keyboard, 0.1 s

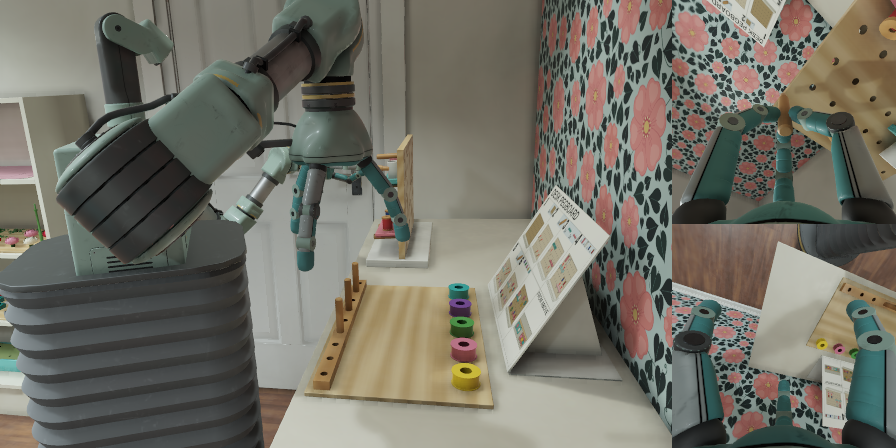R -10 179 598, 0 100 0, 38 0 93, 142, tips 0 -82 147, 71 41 147, -71 41 147. L 65 235 1455, 96 9 -25, 2 92 39, 11, tips 0 15 145, 12 -7 145, -10 -6 145. Base. Camera 530, -1 26 96, 100 5 0

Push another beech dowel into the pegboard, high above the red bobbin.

L> d5 r1 w2 l1 x11
